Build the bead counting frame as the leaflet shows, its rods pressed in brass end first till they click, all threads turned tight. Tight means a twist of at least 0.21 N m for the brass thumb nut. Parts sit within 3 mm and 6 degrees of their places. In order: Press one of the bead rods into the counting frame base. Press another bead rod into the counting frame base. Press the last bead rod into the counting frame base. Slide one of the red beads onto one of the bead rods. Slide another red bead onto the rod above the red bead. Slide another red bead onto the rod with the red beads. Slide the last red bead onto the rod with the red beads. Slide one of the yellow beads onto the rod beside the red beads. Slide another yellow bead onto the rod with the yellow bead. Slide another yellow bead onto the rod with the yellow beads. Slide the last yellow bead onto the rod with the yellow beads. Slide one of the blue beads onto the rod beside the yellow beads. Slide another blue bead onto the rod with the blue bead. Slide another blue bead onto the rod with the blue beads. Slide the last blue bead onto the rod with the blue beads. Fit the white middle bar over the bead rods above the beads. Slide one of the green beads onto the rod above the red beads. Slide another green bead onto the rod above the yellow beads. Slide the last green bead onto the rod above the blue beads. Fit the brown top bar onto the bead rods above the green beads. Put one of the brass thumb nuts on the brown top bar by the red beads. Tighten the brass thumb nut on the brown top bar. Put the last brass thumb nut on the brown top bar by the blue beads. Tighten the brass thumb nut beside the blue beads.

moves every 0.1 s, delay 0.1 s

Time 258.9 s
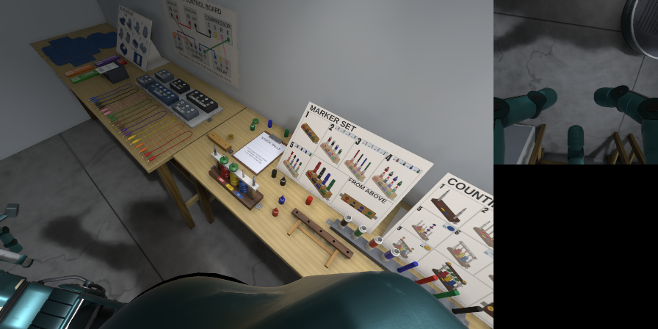C552 R362638281500600500540500408045t500469652i526515652m474515652e424616252 E465552

B557500501
B562500501
B566500501
B568500501
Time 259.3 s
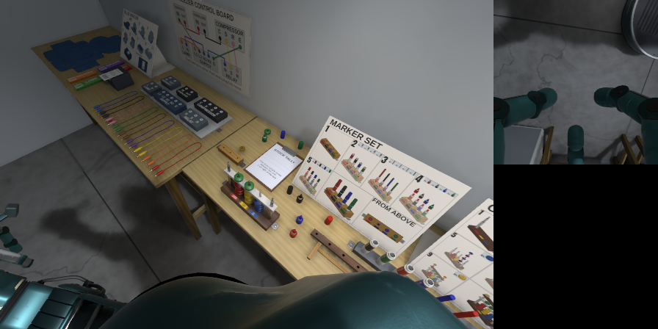C552 R362638281500600500540500408045t500469652i526515652m474515652e425616251 E465552

B569500501
B568500501
B566500501
B563500501
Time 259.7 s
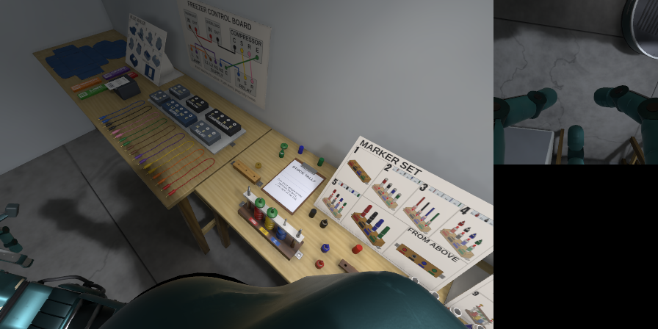C552 R362638281500600500540500408045t500469652i526515652m474515652e425616250 E465552

B558500501
B552500501
B545500501
B536500501
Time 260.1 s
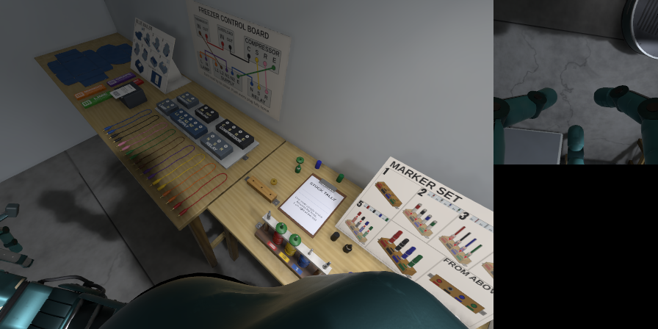C552 R362638280500600500540500408045t500469652i526515652m474515652e425616251 E465552

B527500500
B518500500
B508500500
B502500495
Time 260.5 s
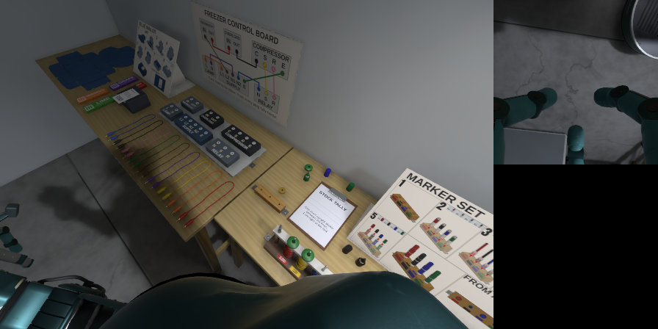C552 R362638280500600500540500408045t500469652i526515652m474515652e424616252 E465552

B500500484
B499500471
R500500502500501500500 B499500459
R501500503 B500500448
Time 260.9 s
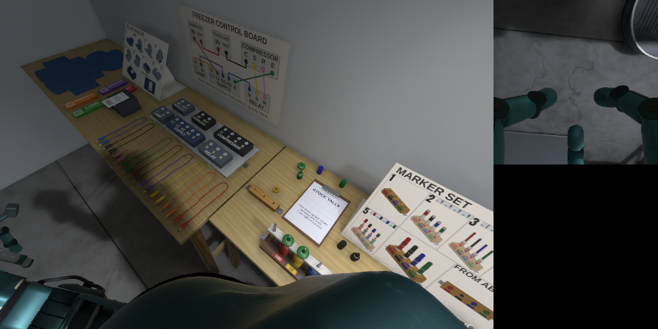C552 R362638281500600500540500408045t500469652i526515652m474515652e423616252 E465552

B500500439
R501500501 B500500432
B500500427
B500500424
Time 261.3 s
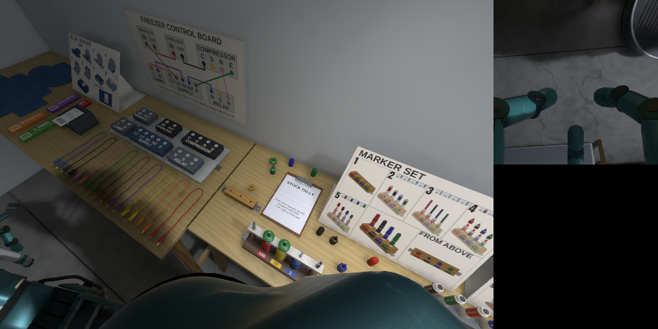C552 R362638281500600500539500408045t500469652i526515652m474515652e422616251 E465552

R500500501 B500500423
B500500425
B500500429
B500500435
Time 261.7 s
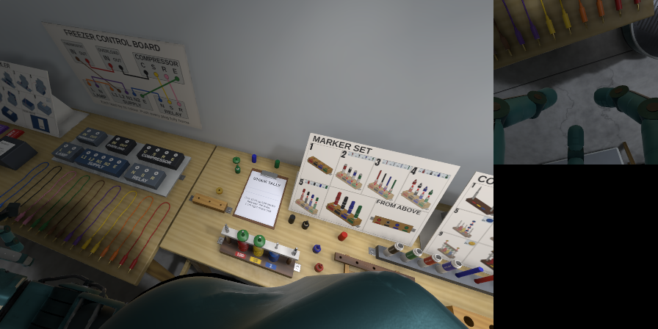C552 R362638281500600500539500408045t500469652i526515652m474515652e423616253 E465552

B500500443
B500500453
R500500499 B500500464
R499500498 B500500477
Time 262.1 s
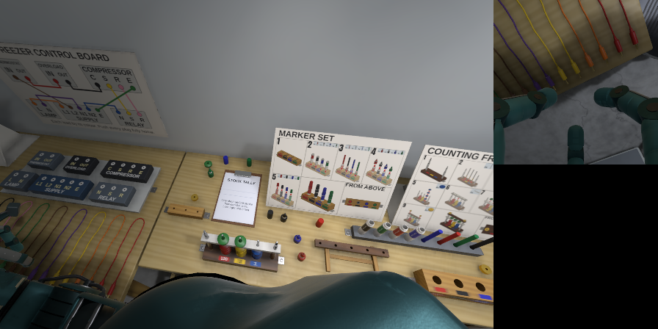C552 R362638281500600500539500408045t500469652i526515652m474515652e423616253 E465552

B500500489
hold
R500500499
hold
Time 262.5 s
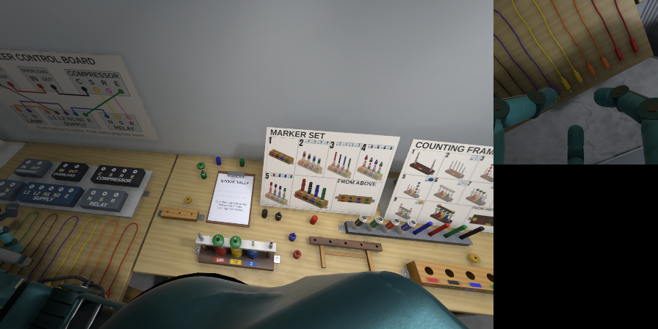C552 R362638281500600500539500408045t500469652i526515652m474515652e423616253 E465552

hold
hold
R505501507500501500500t500503500i497499500m502499500
R511503516500502500500t500502500i497498499m504498499
R520506530500504500500t500501500i499499500m502499500
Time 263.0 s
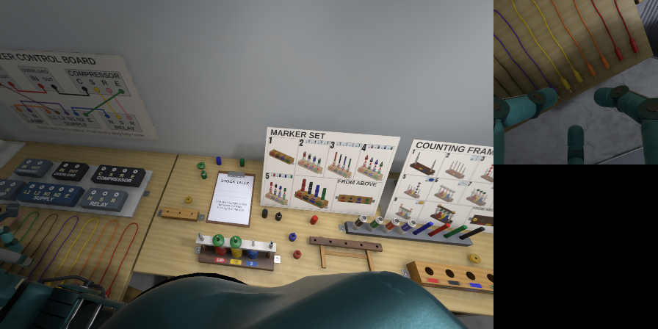C552 R363638282500600500539500408044t500470652i526515652m474515652e424616254 E465552

R529508543500505499500t500501500i498499500m502499500
R536508552500506499500t500504499i494497498m506497498
R539509555500507499500t500500501i499500500m501500500
R539510554500507500500t500503499i496498498m505497498
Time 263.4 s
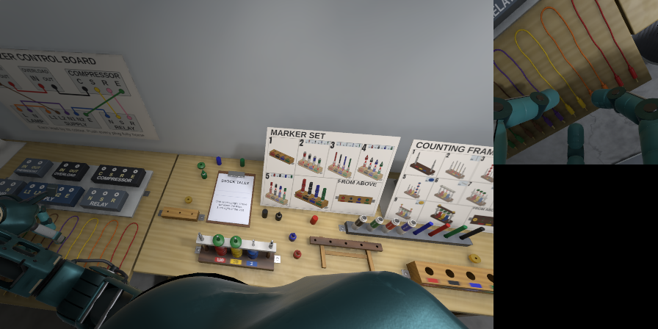C552 R376641302501600500531500405034t500473652i521512651m479512651e432622266 E465552

R540509554501506500500t500499501i503502502m497502502
R541509554501506499500m497502501
R541509554501507499500
R542510553501507500500
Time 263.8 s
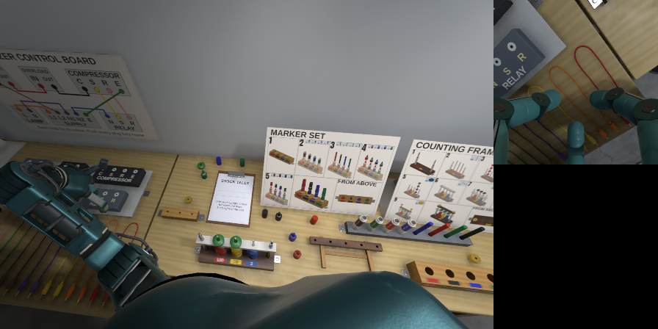C552 R394645325501600500521500402037t500472652i523514653m477513652e442625277 E465552

R543509552502506500500
R544508552502506500500
R544508551502507500500
R544507551502507500500
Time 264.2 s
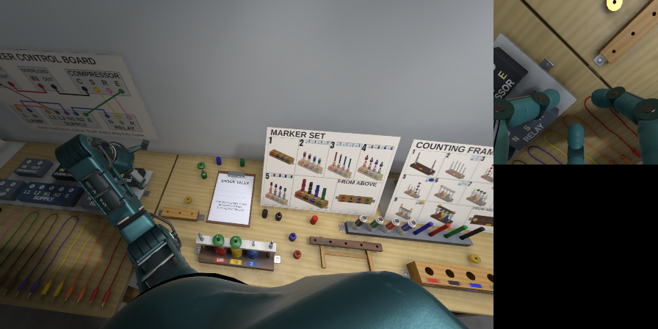C552 R410649345502600501513501401039t500472653i524514653m476514652e450625285 E465552

R545508550502506501500
R546509550503506501500
R546509549503506500500
R545508546504506500500
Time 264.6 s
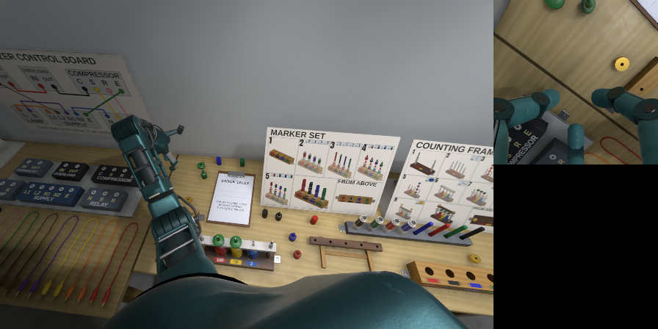C552 R430653367501600504503504400039t500472653i524514653m476514652e460623295 E465552

R541508543504505501500
R532515533503504501500
R521523521502503501500
R509532511
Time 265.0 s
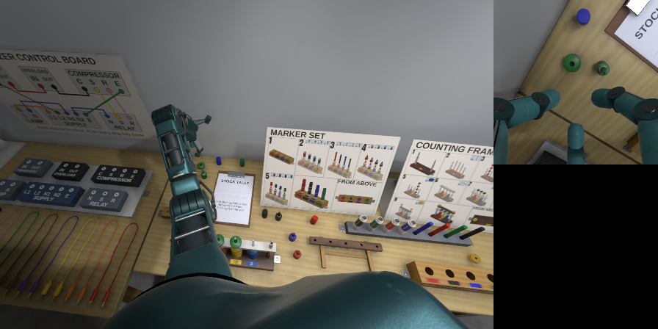C552 R448657385500600507495507400039t500472653i524514653m476514652e468618303 E465552

R502535506
R499529502
R499519501
R499509500
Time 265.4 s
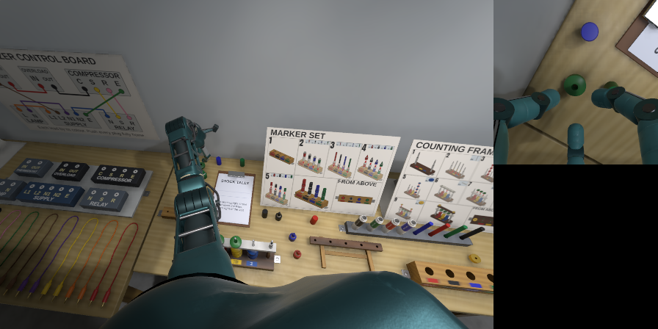C552 R450672389500600508494508400039t500472653i524514653m476514652e470618304 E465552

R500502500501500500500
hold
hold
R499508500
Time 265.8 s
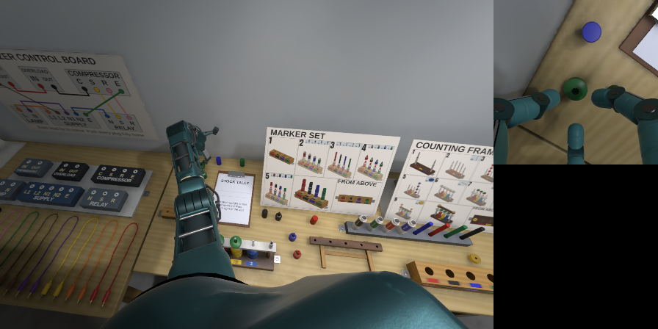C552 R450673389500600509494509401039t500472653i524514653m476514652e470618304 E465552

R499516501499501499500
R500522502
R500525503
R500522502
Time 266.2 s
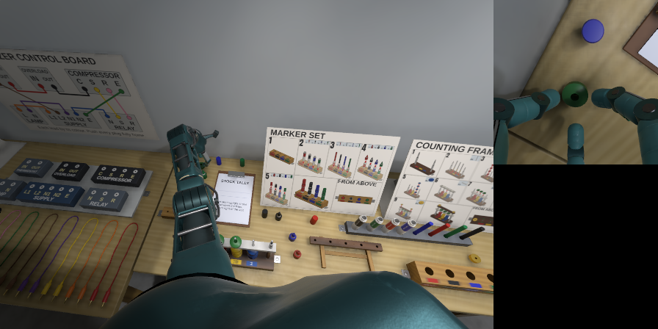C552 R450679389501600508493508401039t500472653i524514653m476514652e469616305 E465552

R500514502t500503500i497498500m502499500
Rt500505500i495497500m504498500
Rt500505500i495497500
R500501500t500505500i495497500m504498500
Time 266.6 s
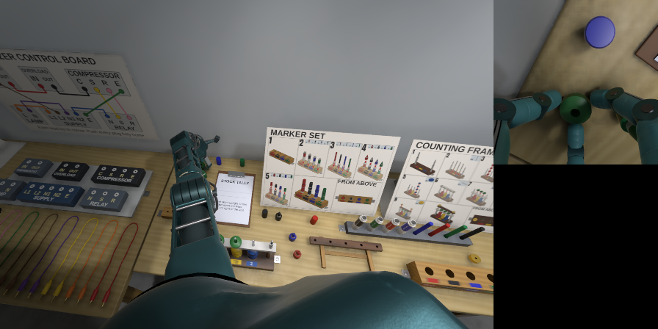C552 R450686390501600508493508401034t500475653i522513653m477513652e469612308 E465552

Rt500501499i498499499m501500499
Rt500504498i494496497m506497498
Rt500508496i489494494m510494495
Rt500509497i489494495m511494496
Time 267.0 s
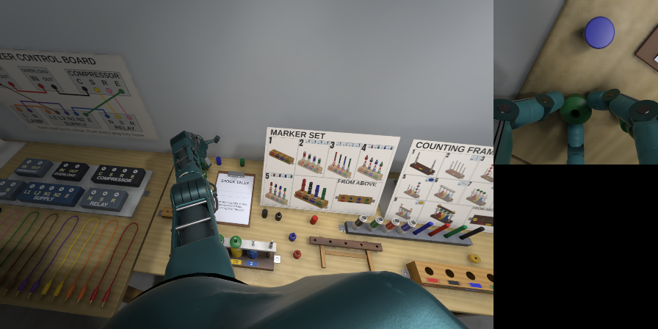C552 R450686390501600508493508401029t500477652i519511652m480512652e469612307 E465552

Rt500507498i492495497m508495497
R500499500
R500495500e500495500
R500489500e500488500
R500482500e500482500
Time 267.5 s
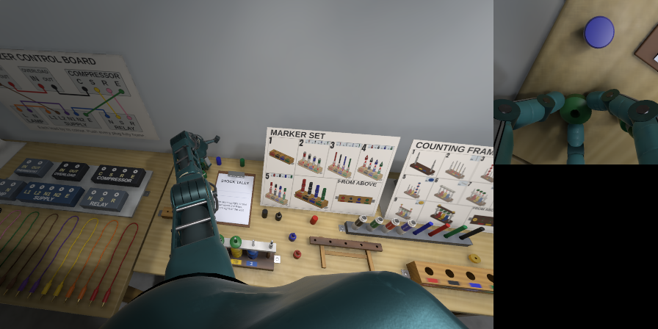C552 R450686390501600508493508401029t500478652i519511652m480512652e469612307 E465552

R500478499e500481499
R500473500e501482498
R500474500e501483498
R500478500e500481499
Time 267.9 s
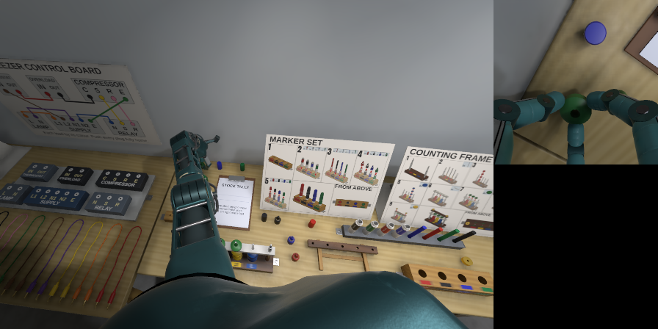C552 R450685390501600508493508401029t500478652i519511652m480512652e469613307 E465552

R500482500e500479500
R500481500e500479500
R500479500e500480500
R500480500e500480500
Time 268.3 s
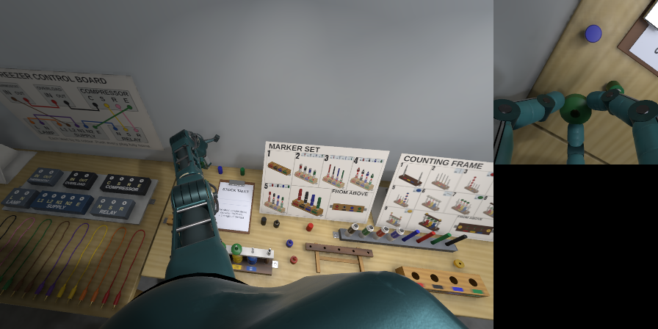C552 R450684390501600508493508401029t500478652i519511652m480512652e469613307 E465552

R500482500e500480500
R500481500e500481500
R500481500e500481500
R500481499e500481500
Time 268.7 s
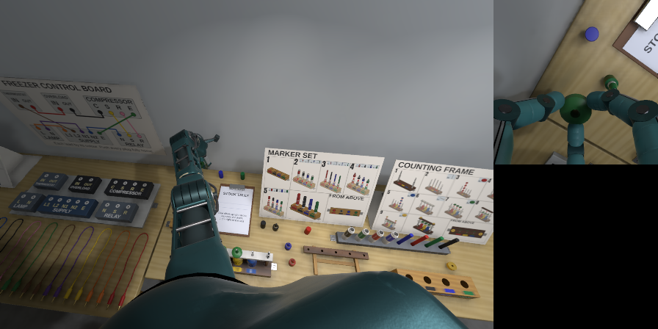C552 R450684390501600508493508401029t500478652i519511652m480512652e469613307 E465552

R500480500e500480500
R500481500e500480500
R500480500e500481500
R500480500e500481500
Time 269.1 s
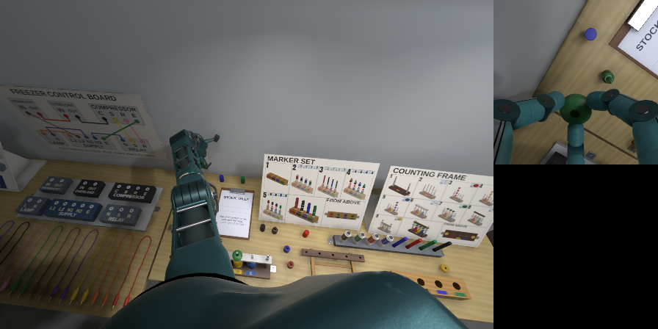C552 R450684390501600508493508401029t500478652i519511652m480512652e469613307 E465552

R500482500e500480500
R500485500e500478501
R500490500e499480502
hold
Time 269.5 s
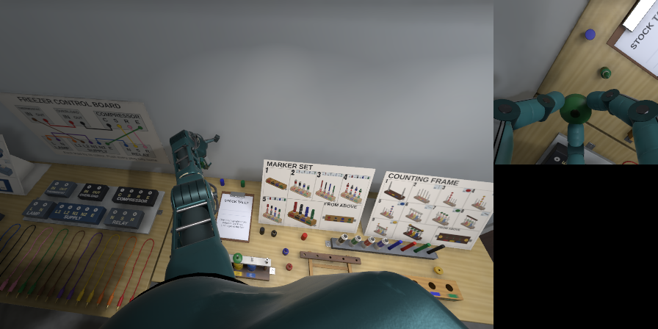C552 R450685390501600508493508401029t500478652i519511652m480512652e469613307 E465552

hold
hold
hold
hold
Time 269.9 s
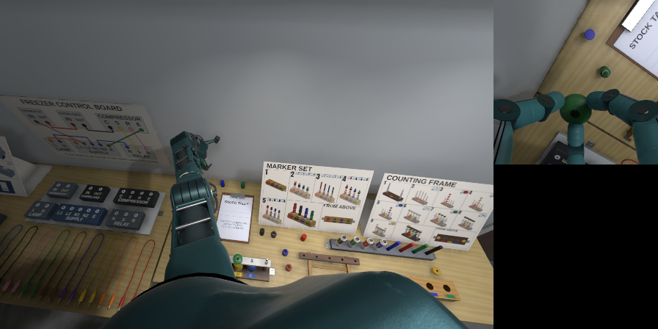C552 R450686390501600508493508401029t500478652i519511652m480512652e469612307 E465552

R500491499
R500481498
R499465497
R499450496t500507497m508494496
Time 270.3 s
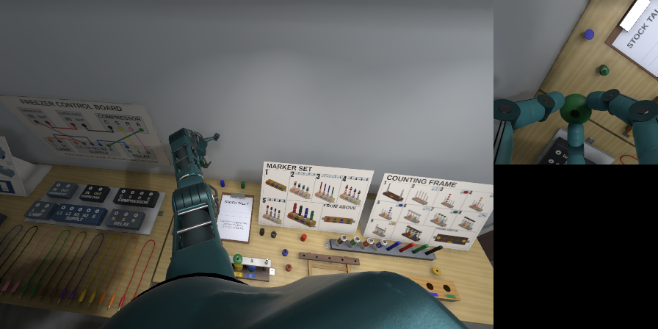C552 R450680389501600508493508401029t500478652i519511652m480512652e469615306 E465552

R500440495
R500438495t500508496i490495495m510493495
R500444496t500509496i489494495m511492495
R500454495499501500500t500510496i488494495m511492495
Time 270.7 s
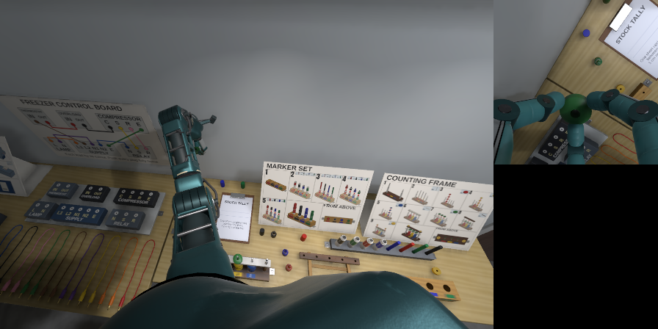C552 R450653387501600509493509401028t500478652i519511652m480512652e469616305 E465552

R505472490499504500500m511492494
R511488483498507500500m511492494
R520505470497512501500m511492494
R527517459497517501500m511492495
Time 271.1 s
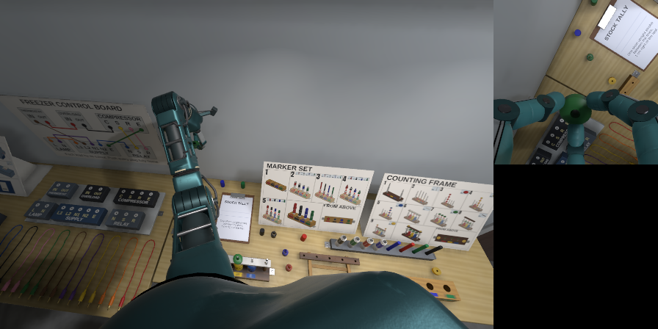C552 R455646379501600507483507402028t500478652i519511652m480512652e470620302 E465552

R531523452497520501500m511492495
R533524448498521501500m511492495
R533525447498522500500m511492494
R533525447497522500500m511492494
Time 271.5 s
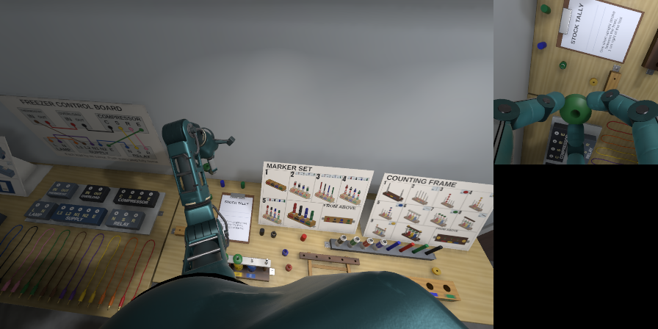C552 R468656357500600504454504412028t500478652i519511652m480512652e476636287 E465552

R533525447497521500500m511492494
R533525447498521500500m511492495
R533524446499521500500m511492495
R533523446499521500500m511492495
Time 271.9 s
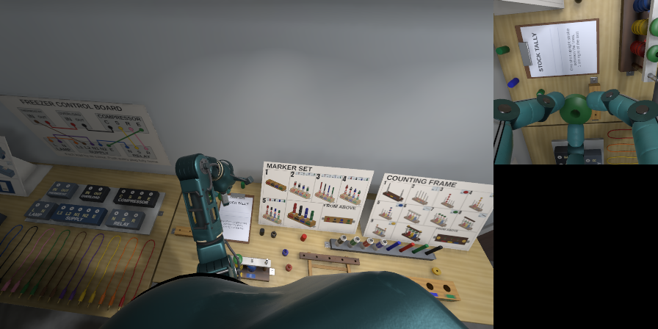C552 R480665337500600502431502427028t500478652i519511652m480512652e482644273 E465552

R532523446498521500500m511492495
R532524446498521500500m511492495
R532523447498521500500m511492494
R530522449499519500500m511492494
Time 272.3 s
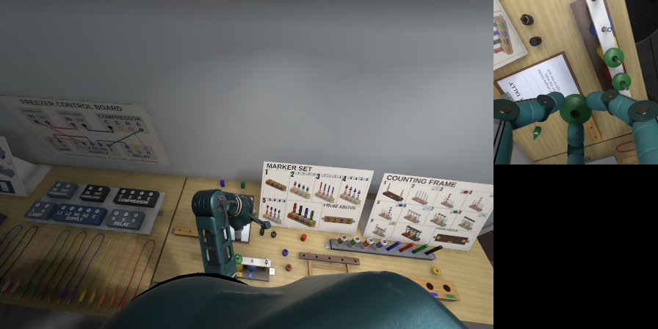C552 R494675314499600501412500452028t500478652i519511652m480512652e489651252 E465552

R524522457499516500500m511492494
R517522469499512499500t500506498i492496497m507494497
R509519484499507499500t500507497i492496496m508494496
R502515495m508494497
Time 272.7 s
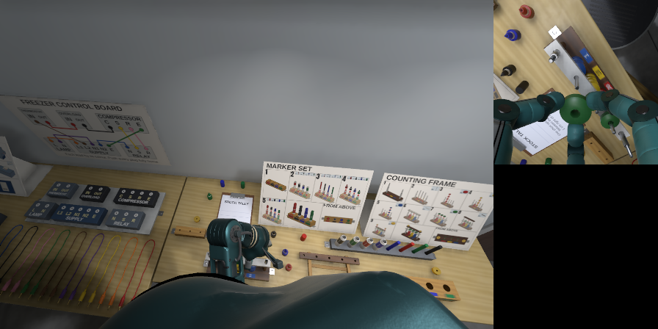C552 R503685297500600500404500473028t500478652i519511652m480512652e492652233 E465552

R500508499m508493496
Rm508493496
R500500500i492496497m508494497
Ri492496497m507494497
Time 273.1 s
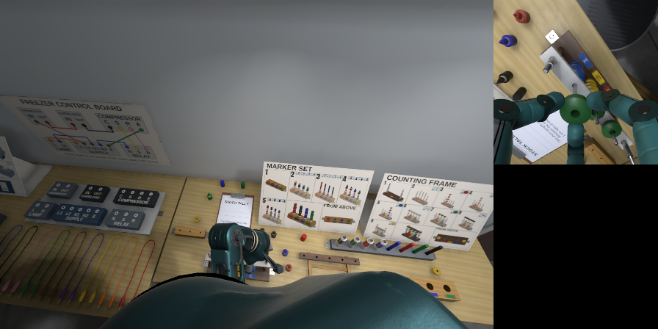C552 R504688296500600500404500473028t500478652i519511652m480512652e493652230 E465552

Ri492496497m508494497
R500505501i492496497m508493496
R500510501i492496497m508493496
R501514501i492496497m508493496
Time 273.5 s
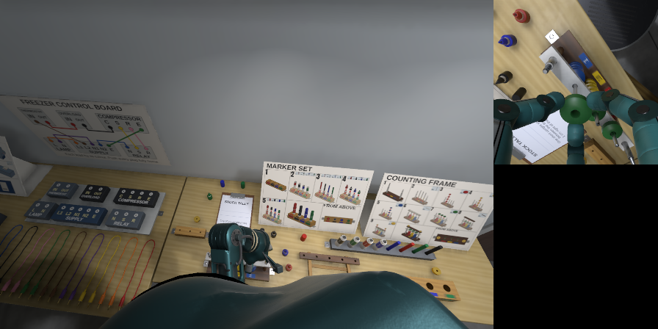C552 R504690297500600500404500473028t500478652i519511652m480512652e493652229 E465552

R501517500i492496497m508493497
R500521499i492496497m508493497
R499522499t500505498i494497497m506495497
R499517500t500502499i498499499m502498499
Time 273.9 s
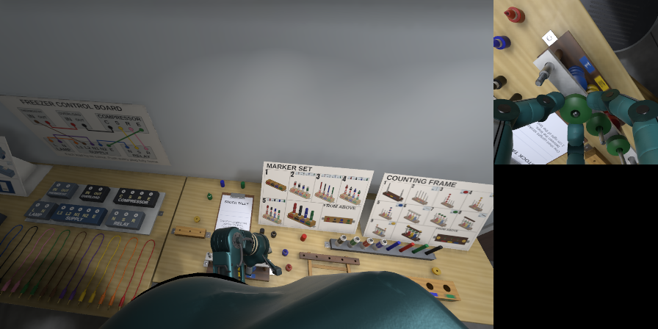C552 R504697297500600500404500473028t500478652i519511652m480512652e493651228 E465552

R500510501t500499500i501500500m499500500
R500505501t500499500i501501500m499501500
Rt500498500i502501500m498501500
Rt500498500i502501500
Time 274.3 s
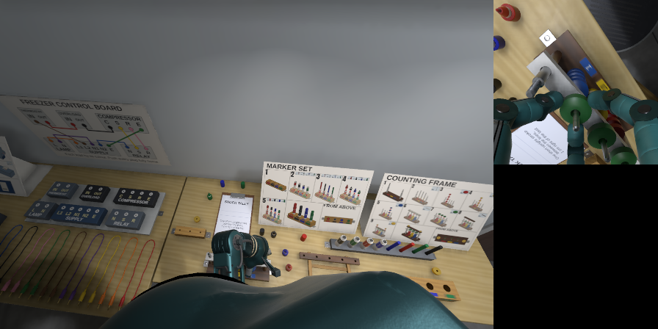C552 R504701297500600500404500473032t500476652i521512653m478513653e493651227 E465552

Rt500495500i506503500m495503500
Rt500495500m496502500
Rt500496500
hold
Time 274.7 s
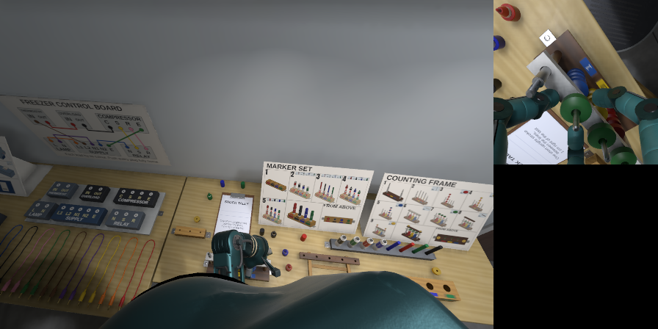C552 R504701297500600500404500473042t500471652i525515653m474515653e493651227 E465552

Rt500499500
R500499500
R500492500
R500484500
R500472500
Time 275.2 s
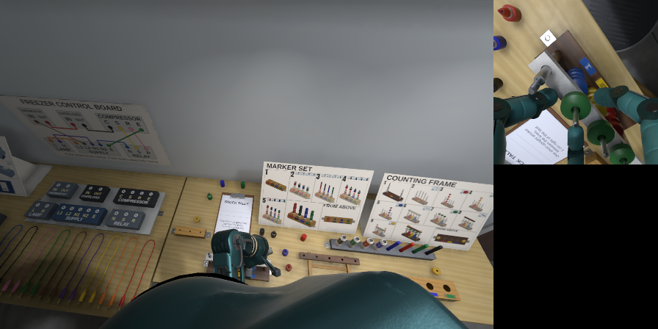C552 R504699297500600500404500473044t500470652i526515653m474515653e493651227 E465552

R501462500t500497500i502501500m497501500
R503464500t500494500i505503500m495503500
R508473501
R522484504499499500500
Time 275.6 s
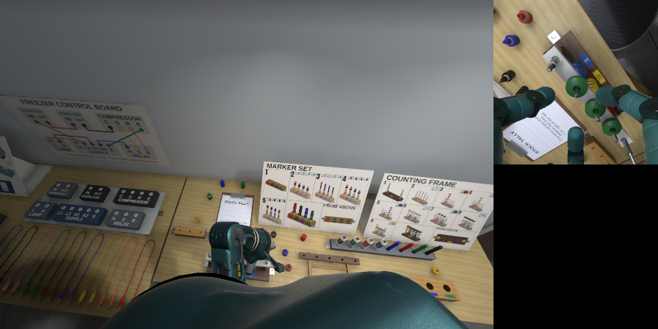C552 R505685297500600500404500473052t500465652i529517653m471517653e493652231 E465552

R537493507499498500500
R546500509499498499500
R549505509499498499500
R549511509500498499500
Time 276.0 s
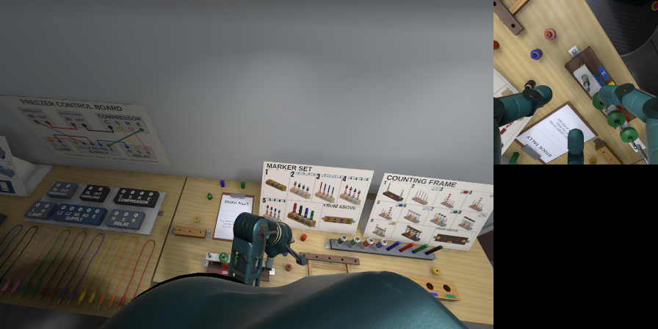C552 R521682300500600499404499471056t500464652i531518653m469518653e491652236 E465552

R548517508500498499500
R547521507500497499500
R547522507501497499500
R547522507501497499500
